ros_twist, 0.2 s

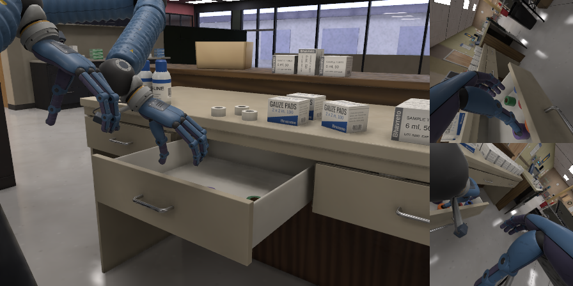R 535 33 292, 0 0 -100, 100 0 0, 116, tips 15 -27 139, 23 111 142, 6 111 142, -11 112 137. L 654 218 174, 21 26 -94, -97 17 -17, 85, tips 15 9 141, 23 -92 142, 6 -91 142, -10 -92 138. Camera 972 -522 432, -29 92 -26, 95 30 0

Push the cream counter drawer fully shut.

right_twist: {linear: {x: -0.003, y: -0.003, z: 0.000}, angular: {x: 0.00, y: 0.00, z: 0.00}}
right_gripper: {position: 0.116}
right_thumb: {thumb_x: 0.000, thumb_y: 0.000, thumb_z: 0.000}
right_index: {index_x: 0.000, index_y: 0.000, index_z: 0.000}
right_middle: {middle_x: 0.000, middle_y: 0.000, middle_z: 0.000}
right_ring: {ring_x: 0.000, ring_y: 0.000, ring_z: 0.000}
left_twist: {linear: {x: -0.104, y: -0.067, z: -0.024}, angular: {x: 0.52, y: 0.14, z: -0.49}}
left_gripper: {position: 0.085}
left_thumb: {thumb_x: 0.000, thumb_y: 0.000, thumb_z: 0.000}
left_index: {index_x: 0.000, index_y: 0.000, index_z: 0.000}
left_middle: {middle_x: 0.000, middle_y: 0.000, middle_z: 0.000}
left_ring: {ring_x: 0.000, ring_y: 0.000, ring_z: 0.000}
